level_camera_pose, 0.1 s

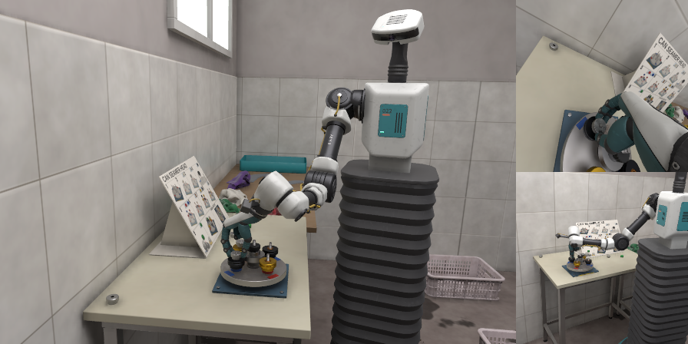R -50 433 1010, 0 100 0, -85 0 53, 20, tips 9 29 123, 23 64 125, 6 64 125, -10 43 56, -22 42 51. Base. Camera 1379, 0 20 98, 100 -2 0
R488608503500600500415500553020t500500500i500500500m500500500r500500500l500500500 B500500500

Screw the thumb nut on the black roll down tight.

R488608503500600500428500570005t514524492i498488496m499488495
